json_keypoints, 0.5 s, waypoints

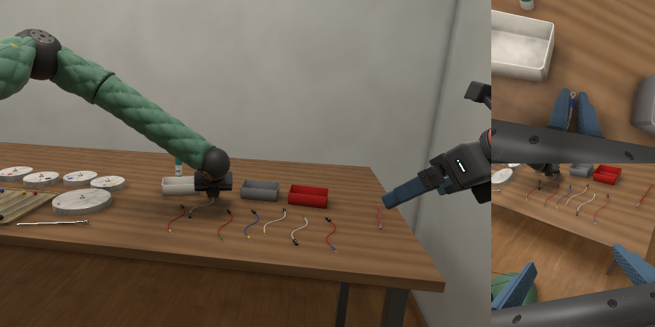R 756 -301 251, 22 71 -67, 95 -30 0, 110. L 914 346 16, 46 55 -70, 77 -64 0, 13. Camera 235 -443 432, 69 66 -29, 70 -72 3
{"right": {"points": [728.9, -386.1, 331.6, 693.7, -281.6, 251.1, 817.8, -320.3, 251.6]}, "left": {"points": [859.0, 279.4, 99.1, 926.6, 335.2, 15.5, 901.4, 356.2, 15.6]}}

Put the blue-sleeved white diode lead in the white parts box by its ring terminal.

{"right": {"points": [728.8, -386.0, 331.6, 693.7, -281.6, 251.0, 817.8, -320.4, 251.7]}, "left": {"points": [860.2, 279.6, 104.0, 922.6, 339.5, 20.2, 907.2, 352.3, 20.2]}}
